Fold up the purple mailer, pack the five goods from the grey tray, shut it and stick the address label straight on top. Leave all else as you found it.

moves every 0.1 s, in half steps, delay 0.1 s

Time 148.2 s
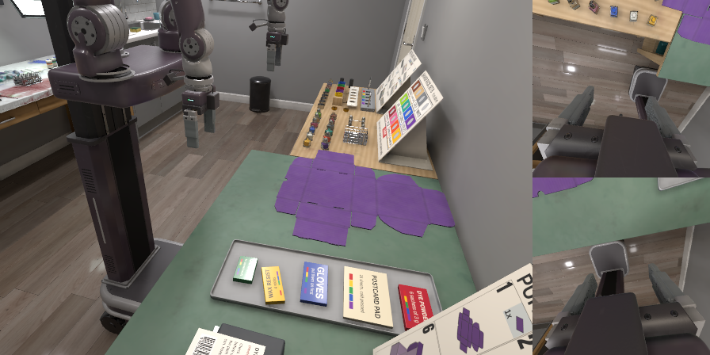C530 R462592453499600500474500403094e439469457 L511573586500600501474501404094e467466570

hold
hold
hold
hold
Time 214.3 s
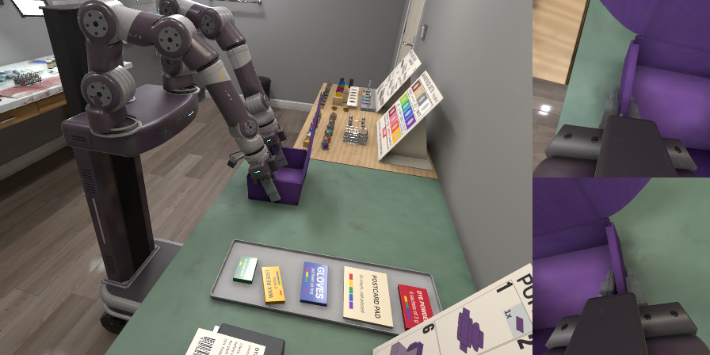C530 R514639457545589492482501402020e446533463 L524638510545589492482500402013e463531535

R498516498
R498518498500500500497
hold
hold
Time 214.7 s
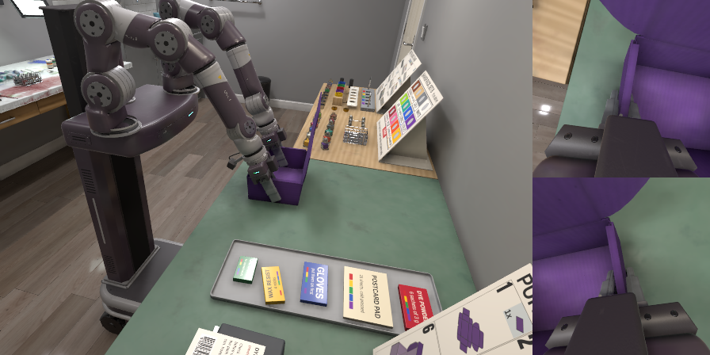C530 R515640457546588493482501402021e446533463 L524638510545589492482500402013e463531535

hold
hold
R498504496
R498494494
R500490494
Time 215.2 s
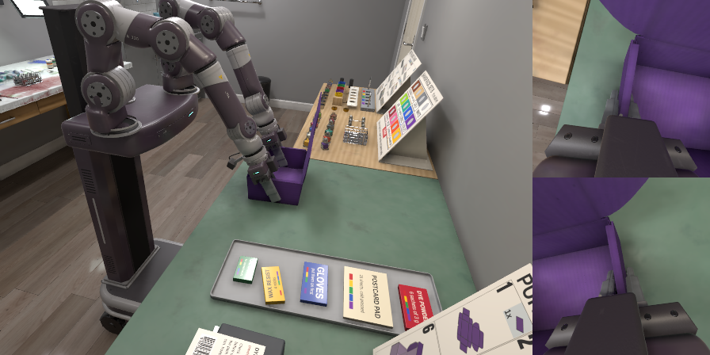C530 R514640457545589493482501402020e446532463 L524638510545589492482500402013e463531535

hold
hold
hold
hold
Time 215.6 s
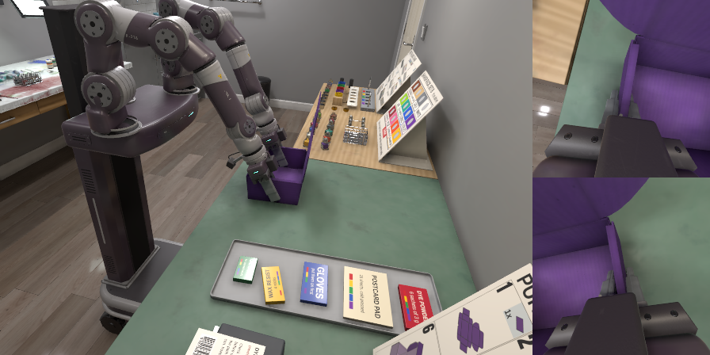C530 R514639457546589493482501402020e446532463 L524638510546588491482500402013e462531535

R502496498498500498490
R502496498498500498490
R502496498498500498491
R502496498498500498492
R502496500498500498492
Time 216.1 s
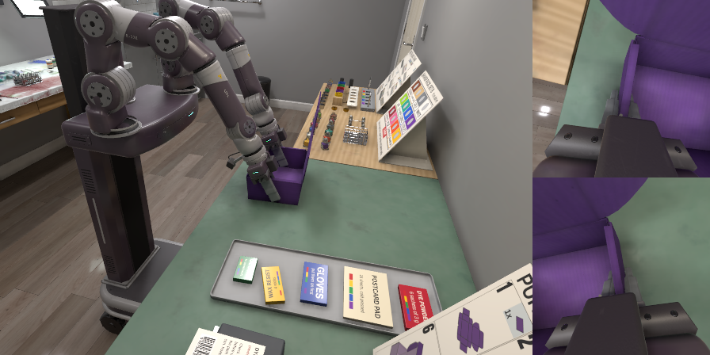C530 R514639457545589493482501402015e446532463 L524638510546588492482500402013e462531535

R502496500498502498493
R502494502500502498493
R502496502500500498493
hold
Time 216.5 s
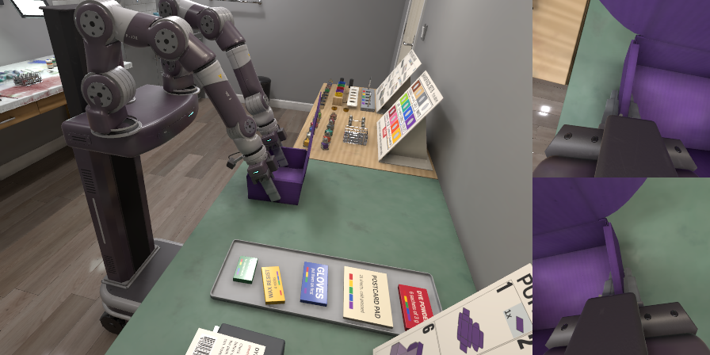C530 R514639456545589492482500402013e446532463 L524638510546589492482500402013e463531535

hold
hold
R500500502500502498506
R500506502
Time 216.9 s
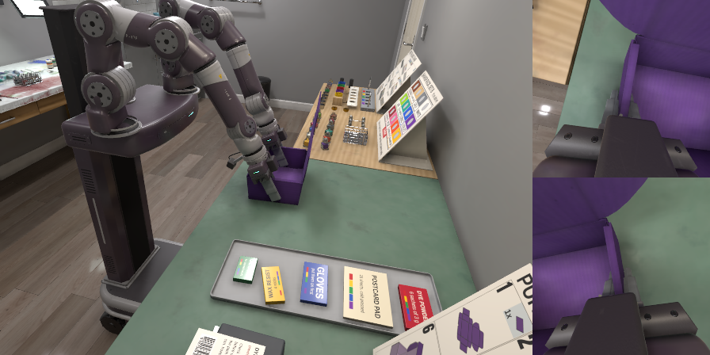C530 R514639456545589492482500402013e446532463 L524638510546589492482500402013e463531535

R500510502
R500514500
R500516500500500498506
R500518500
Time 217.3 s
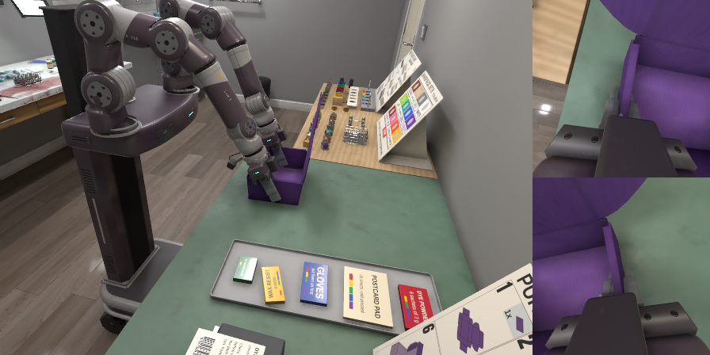C530 R514640457545589492482500402014e446533463 L524638510545589492482500402013e463531535

R500518500
R498520500
hold
R498520500500502498500
hold
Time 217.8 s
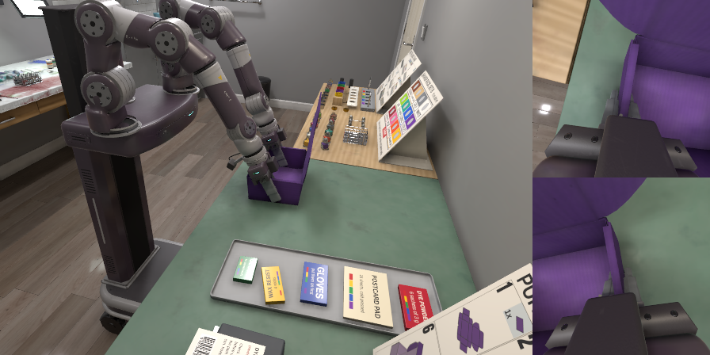C530 R514640457546589492482500402014e446533463 L524638510545589492482501402013e463531535

hold
R498518500500502498514 L506506496498502496515
R498518500500502498507 L508510492498502496508
hold
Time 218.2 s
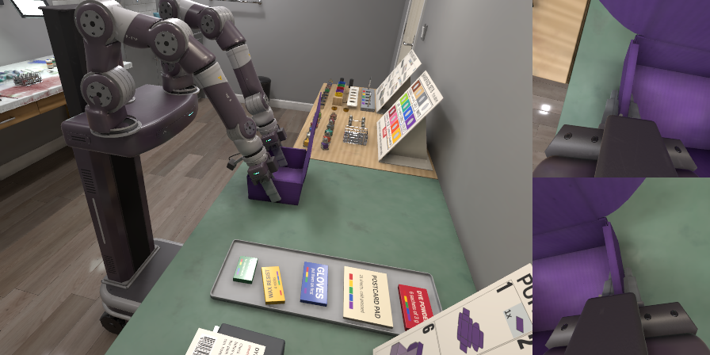C530 R514640457546589492482500402014e446534463 L524638510545589492483500402015e463531535

R500514500498502500506 L508508496500502498507
R502506498500502506500 L510500495502500508500
R504496498501502514500 L510492495505500516500
R510490495501500516500 L510486497505500518500
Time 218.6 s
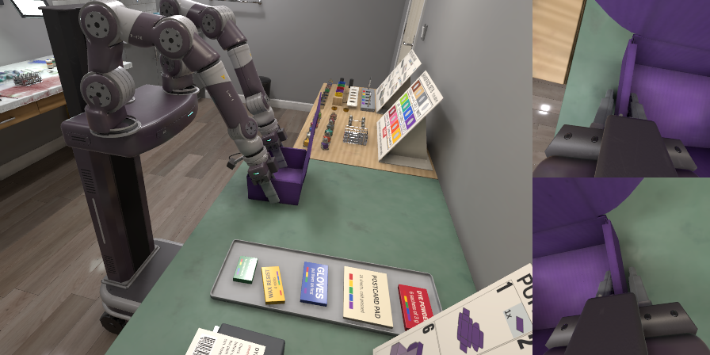C530 R513640457542591493482501402028e451531462 L524638509542590492481500402028e466529533

R506488498503500514500 L504486500503500516500
R500486498503502514500 L500486500503500514500
R498488498501500516500 L498486500503498514500
R496494498501500516500 L500492504505498514500
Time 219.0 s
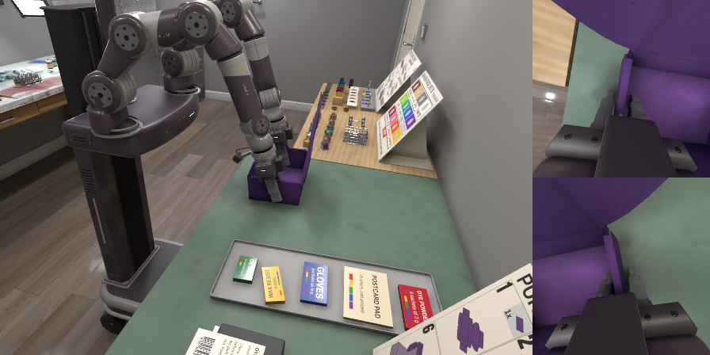C530 R515638457530595495481501402028e465521461 L526636509530595494481500402028e479520528

R496496498503500516500 L502494504505500516500
R496480500505500522500 L498480502505500524500
R496456502508500536500 L496458498506500536500
R494434502508500536500 L492432496504500536500
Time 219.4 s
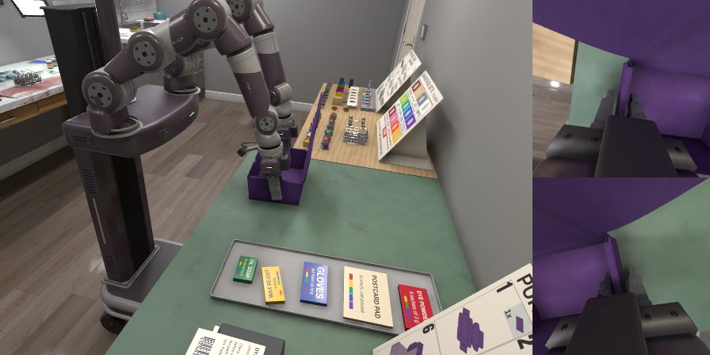C530 R515636456516599497481500402028e468519460 L526633510516599498482501402028e484517527

R492420502 L490412501
R474424499 L479418523
R446442495500500502500 L463444554
R446466495 L454472576
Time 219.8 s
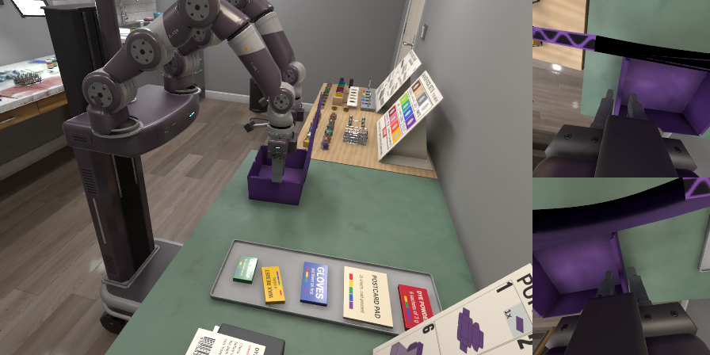C530 R512620456501600500482501402028e463512460 L523617511501600500482500402028e479509532

R474488497 L452490587502500502500
L453498591
L453498591
L449498591
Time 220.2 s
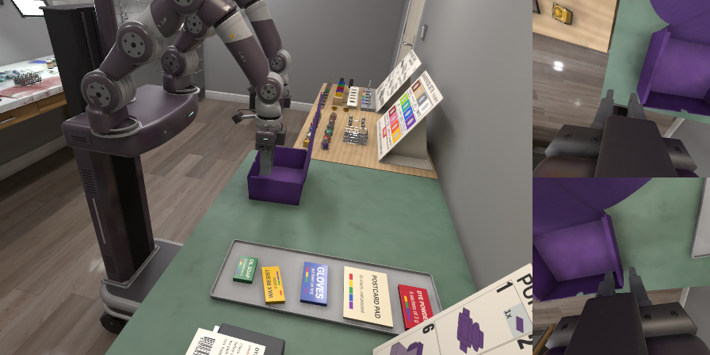C530 R506616456500600501482501402028e458507459 L512614529500600499482500402028e473501542

L447498591
L447496591
L449498591
L449500591e470490548
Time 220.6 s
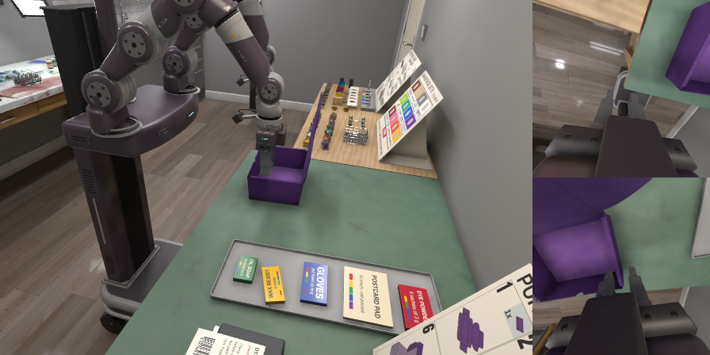C530 R505616456500600501482500402028e458507459 L501614549500600499482499402028e467496552

Re500504500 L448498589e464496546
L448498589502500500500e466494544
Re504500500 L449498591e468496544
L449498591e468498542
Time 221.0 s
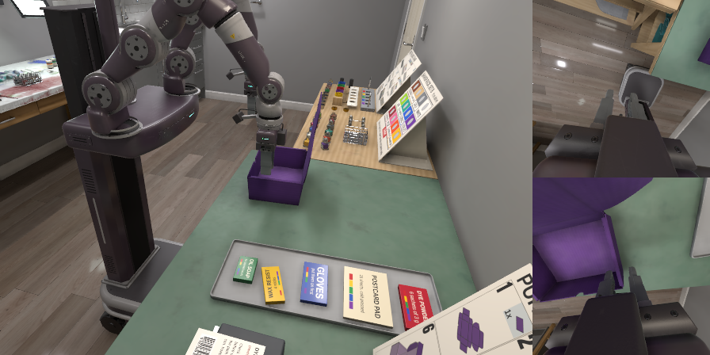C530 R506616456500600501482500402028e458508459 L490614568500600499482499402028e460494563

L448498589e470500540
L459500568e479500529
L478500533e491500512
R498498498 L492498508e498498500
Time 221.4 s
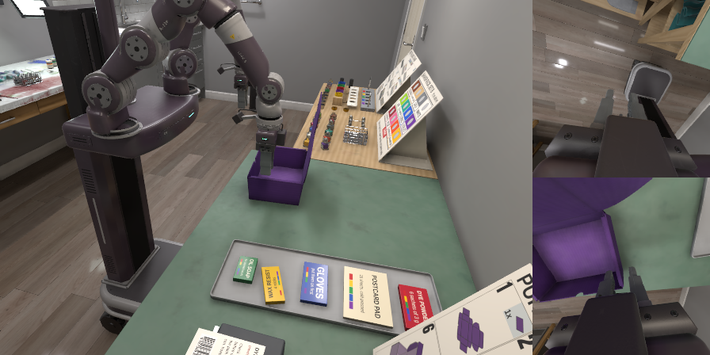C530 R505616456500600500482500402028e458508459 L480614587501600498482499402028e454494572

Le500498496
hold
hold
hold
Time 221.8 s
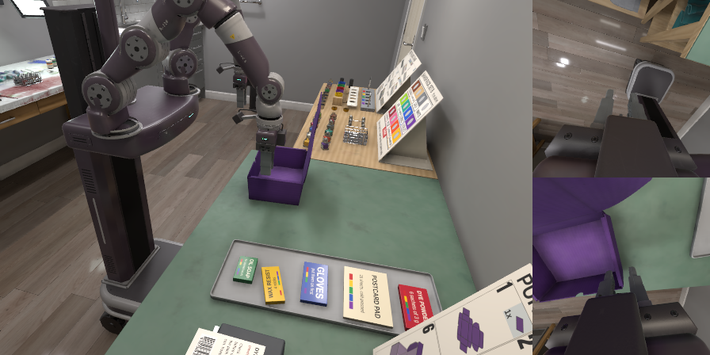C530 R506616456500600500482500402028e458508459 L480614587500600500482500402028e454494572

R496496498
hold
hold
hold
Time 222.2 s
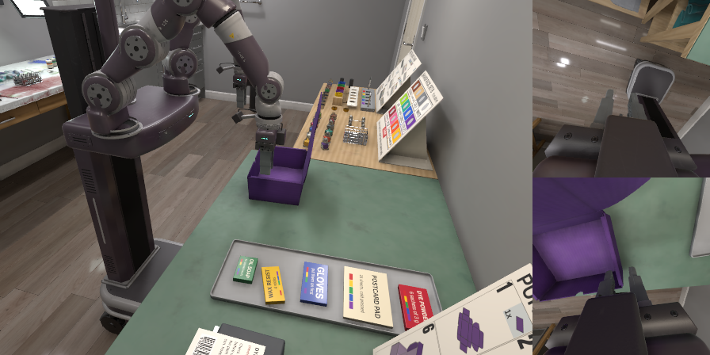C530 R505616456500600500482500402028e458507459 L480614587500600500482500402028e454494572

B501496501
B505486504
B509471508
B513459511
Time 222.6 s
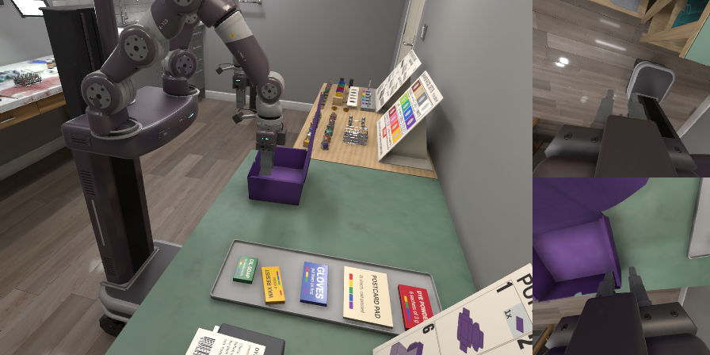C530 R506615453500600500482500402028e458508457 L479614585500600499482499402028e454494569

B516452513
B516450514
B515453513
B512462510
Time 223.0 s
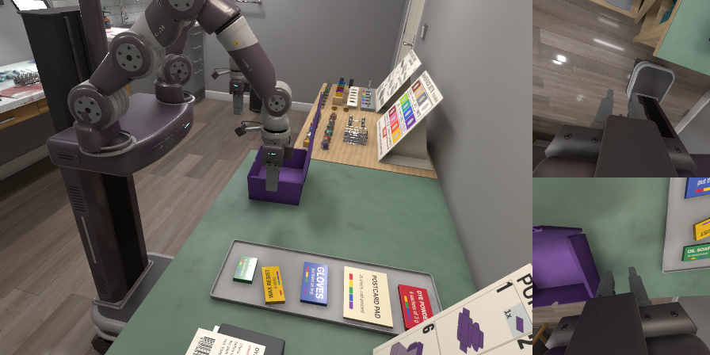C530 R510616431500600501487501401028e462508433 L478614562500600500487500401028e453494546

B508475507
B503489503
hold
hold
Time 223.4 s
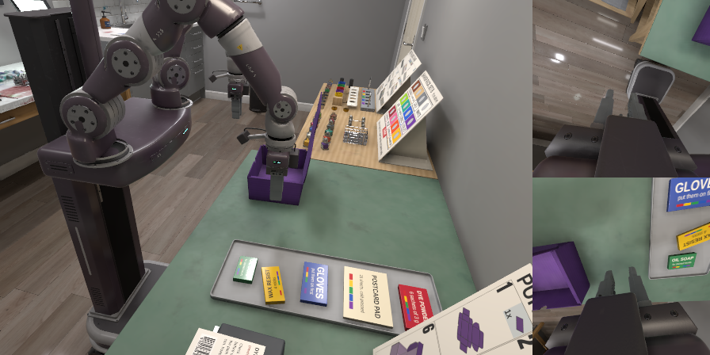C530 R511616426500600501488501401028e464507427 L477614556500600500488500401028e452494539

hold
hold
hold
hold
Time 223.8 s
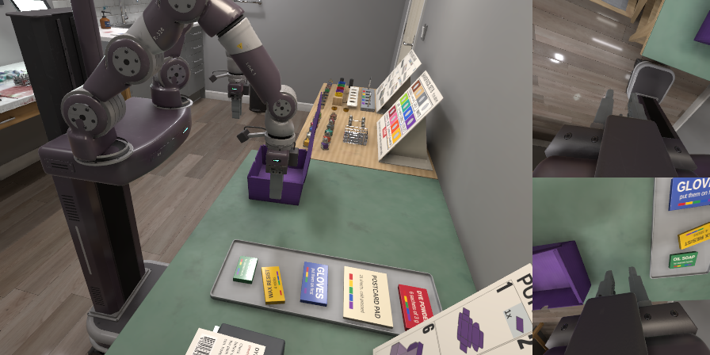C530 R511616427500600500488500401028e464508427 L477614556500600500488500401028e452494539

hold
R485500479500512498500
R476504453498526498500
R483506443498538496500
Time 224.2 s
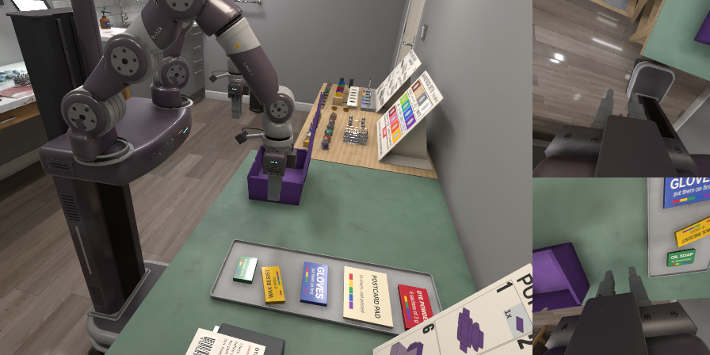C530 R510616423501600500481500402028e463507426 L477614557500600500488500401028e452494539

R495504440498548494500
R509504441498552494500
R519504443496552494540
R527504447496550494540
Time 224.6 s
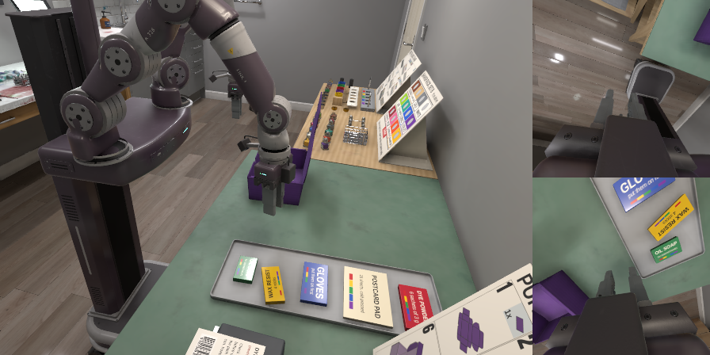C530 R510618411504600498447500415028e462507420 L477614556500600500488500401028e452494539

R531504448494550492535
R533502450494552494500
R533502450494552494500
R533504450494552494500
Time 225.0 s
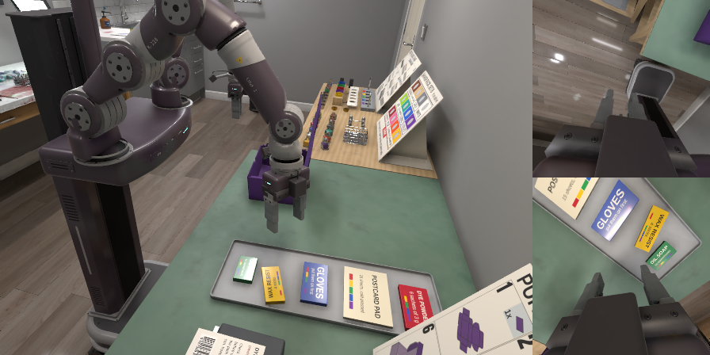C530 R518619399506599492418500442068e466511415 L477614556500600500488500401028e452494539

R533508450492552496500
R531512450492550496500
R532516452492550496500
R530522456492552498500
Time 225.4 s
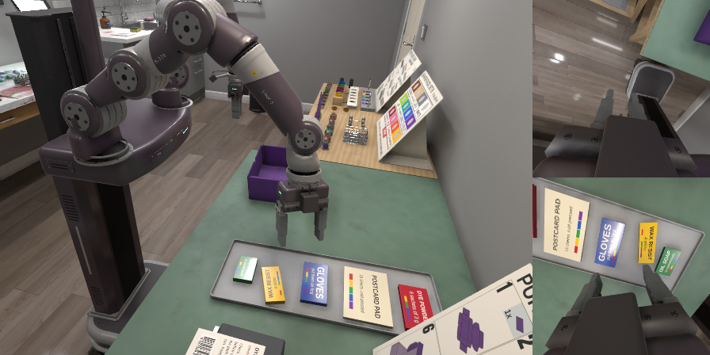C530 R526622387502599484401500483074e473521411 L477614556500600500488500401028e452494539

R528528459492550498500
R524534461494540498500
R520536467496530498500
R513522481498516498500
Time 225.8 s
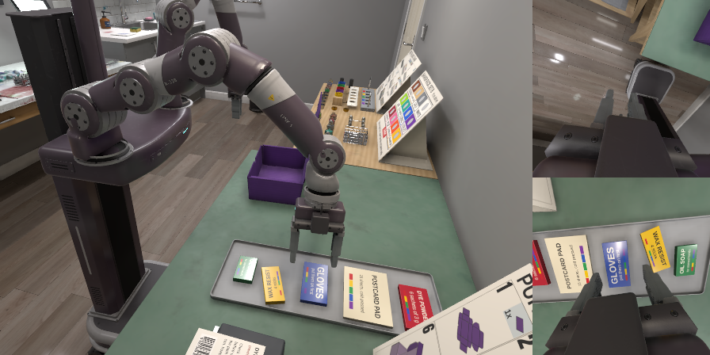C530 R531628379497598480401499513074e477531408 L477614556500600500488500401028e452494539

hold
hold
hold
R498500500
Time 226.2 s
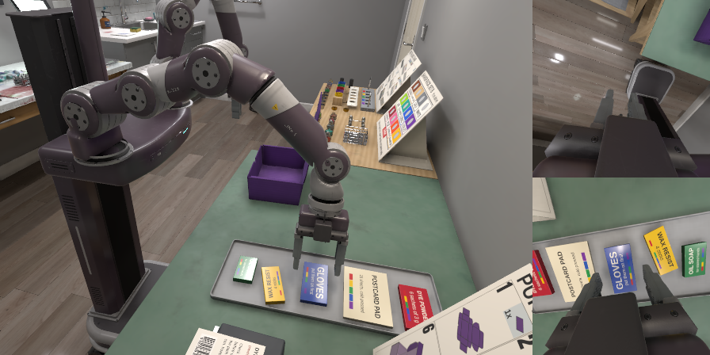C530 R533630378496598480402500517074e479535406 L477614556500600500488500401028e452494539

hold
hold
R500500500
hold
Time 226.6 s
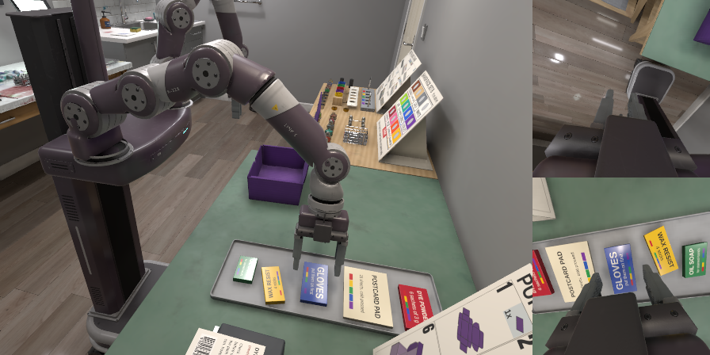C530 R533630378497598480401500517074e479535406 L477614556500600500488500401028e452494539

hold
hold
R500522502500500500494
R500544502
R500542502
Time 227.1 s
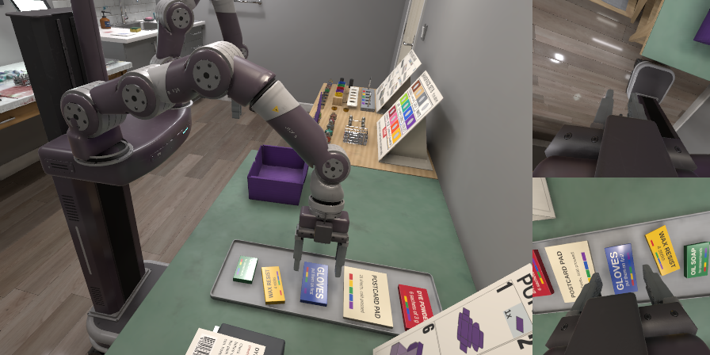C530 R533632378496598480401500517070e480537406 L477614556500600500488500401028e452494539

R498530500
R498520500
R498512500
R498510500
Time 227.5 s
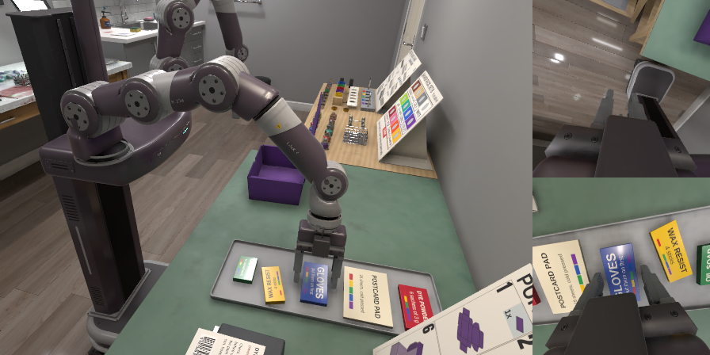C530 R533640378496598480401500517068e482542406 L477614556500600500488500401028e452494539

R498510500
hold
R498506500
R498506500500500500460
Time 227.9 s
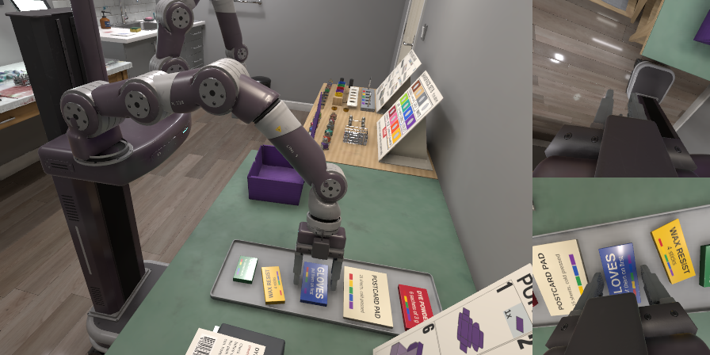C530 R533641378496598479401500517068e482544406 L477614557500600500488500401028e452494539

R498506500500500500460
R498506500500500498460
R500506500500500498490
R500506500500500498490
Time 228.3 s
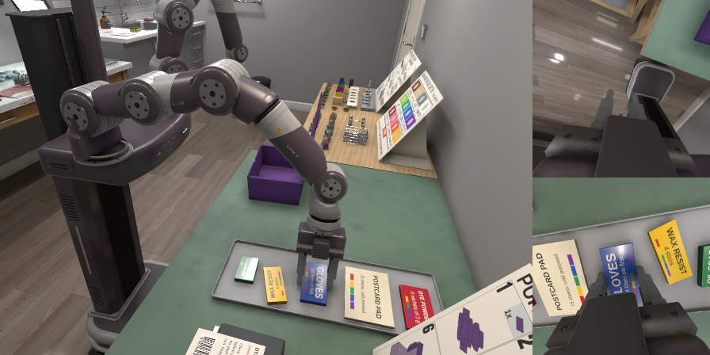C530 R533641378496598480401500517053e482544406 L477614557500600500488500401028e453494539

R500506500500500498490
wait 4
R500494500
R498478500
R490442509500492500500
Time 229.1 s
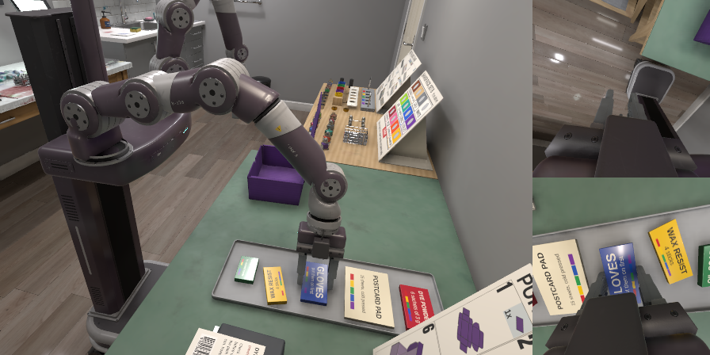C530 R533641378497598479401500517053e482543406 L478614556500600500488500401028e452494539

R481414521500480500500
R466418542500466502500
R455438560500454502500
R448458571500448502500
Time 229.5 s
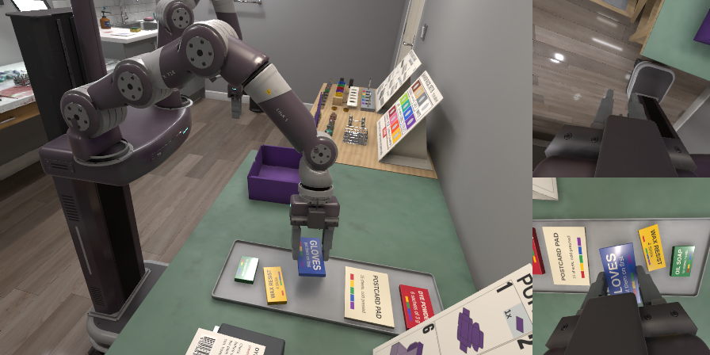C530 R528625385501598479400501497053e476527410 L477614556500600500488500401028e452494539

R440474579500448502500
R438482581500448502500
R440484583502448502500
R446484587502448504500
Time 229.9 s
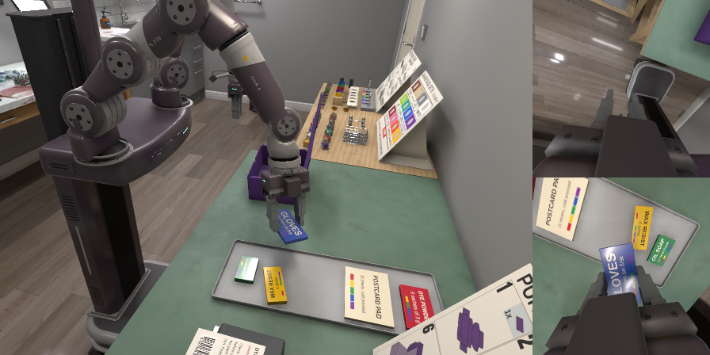C530 R516620402510598480409501458053e467512419 L477614557500600500488500401028e452494539

R455486592500446502500
R469490598500446502500
R483494603502448502500
R497498604502448502500
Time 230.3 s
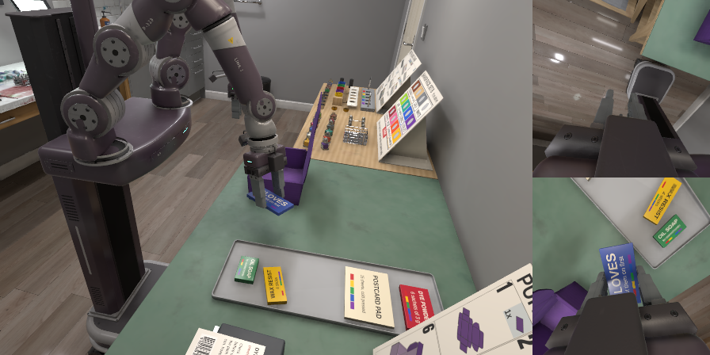C530 R507617425516598486437499423053e458503431 L477614557500600500488500401028e452494539

R509498604502446500500
R515500605502446500500
R517502605502448500500
R517502603502460500500
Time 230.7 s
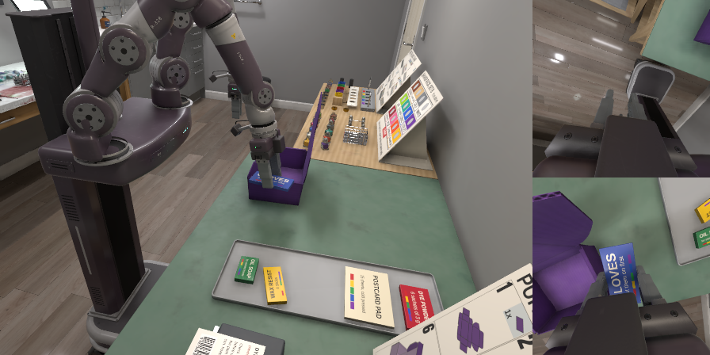C530 R510617446520598492467499405053e458504439 L477614557500600500488500401028e452494539

R515504603502474500500
R517504603502486500500
R517504601
R517504601
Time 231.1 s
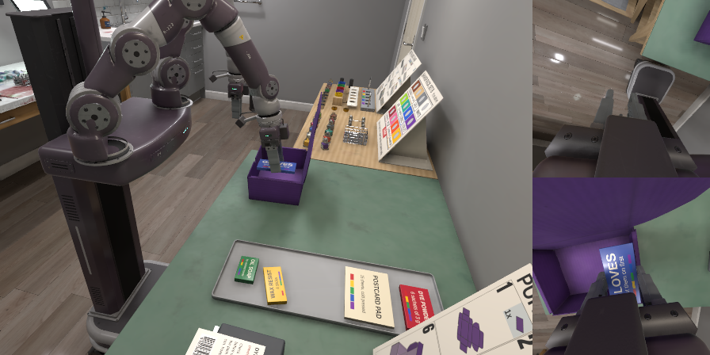C530 R514618468520598496484499401053e460509450 L477614557500600500488500401028e452494539

R517504601
R517504601
R515504593
R509502558
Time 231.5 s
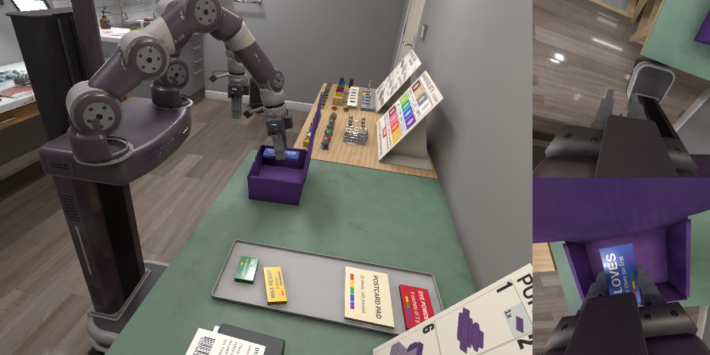C530 R518619490520598496484499401053e462516462 L477614557500600500488500401028e452494539

R501500520
hold
hold
hold
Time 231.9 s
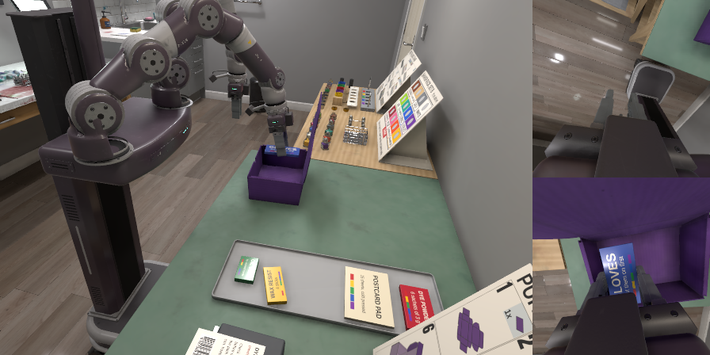C530 R519620495521598497484500401053e462520466 L477614556500600500488500401028e452494539

hold
R498496500
R500496498
R500496498
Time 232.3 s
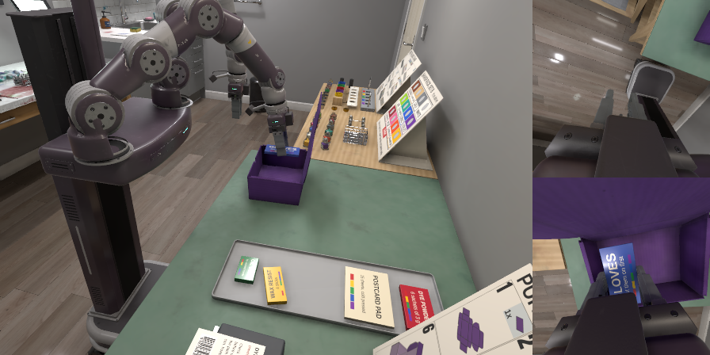C530 R519620495521598497484500401053e462520466 L477614557500600500488500401028e452494539

hold
hold
R498532498
R500566496
R502578496
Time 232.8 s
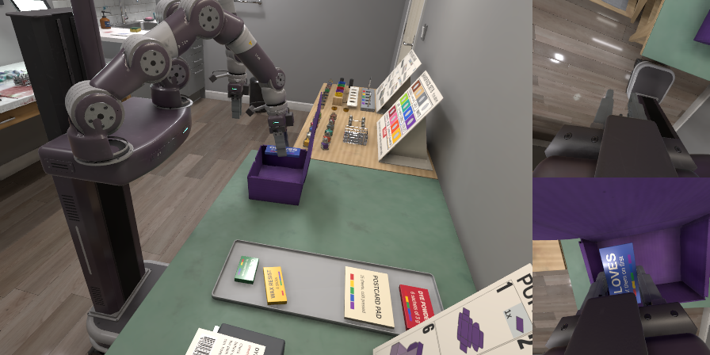C530 R519622495521598496484500401053e463521467 L477614557500600500488500401028e452494539

R502574496
R498554498
R496532498
R498518498
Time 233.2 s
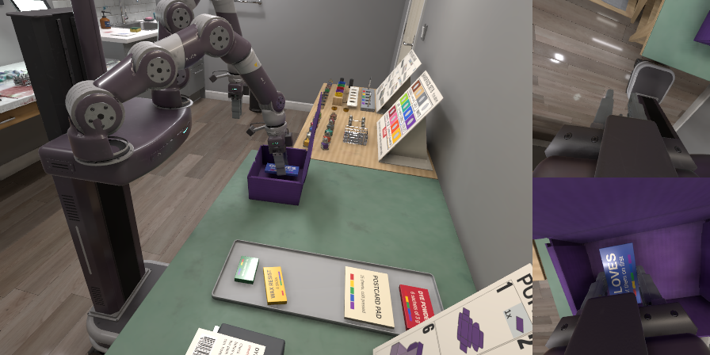C530 R519639495520598496484500401053e468532470 L478614557500600500488500401028e452494539

R498512498
R498508498
R498506498
R498504498
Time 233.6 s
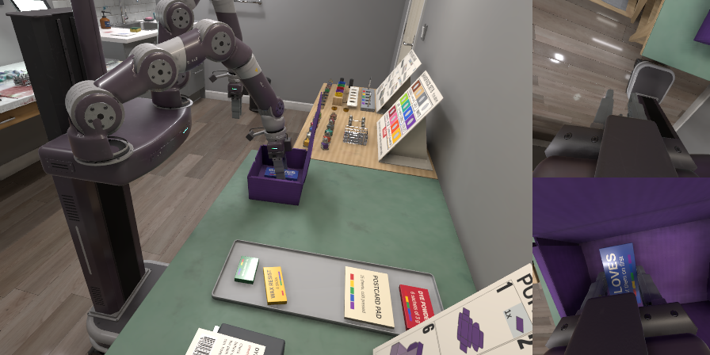C530 R519642495521598496484500401053e469534470 L477614557500600500488500401028e452494539

R498502498500500500514
R498502498500500500510
hold
R498502498
